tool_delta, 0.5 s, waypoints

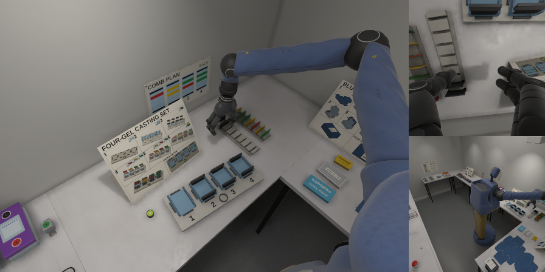R 133 879 800, 0 100 -2, -87 -1 -50, 89, tips 0 -57 176, 15 54 178, -15 55 178. Base. Camera 1001, 4 77 64, 100 -5 0

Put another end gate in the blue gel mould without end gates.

R417426515501499500501t500500500i500500500 B500500499
